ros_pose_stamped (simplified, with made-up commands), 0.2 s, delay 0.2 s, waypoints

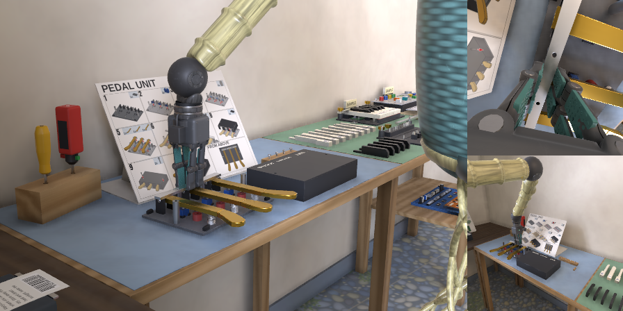R 724 -23 61, 0 -1 -100, -100 -7 0, 17. Camera -124 826 432, 62 -74 -26, -76 -65 0
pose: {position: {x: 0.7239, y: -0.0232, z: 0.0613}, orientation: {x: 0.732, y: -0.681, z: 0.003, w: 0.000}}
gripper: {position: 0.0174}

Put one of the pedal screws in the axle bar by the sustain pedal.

pose: {position: {x: 0.7239, y: -0.0232, z: 0.0633}, orientation: {x: 0.732, y: -0.681, z: 0.000, w: -0.004}}
gripper: {position: 0.0275}
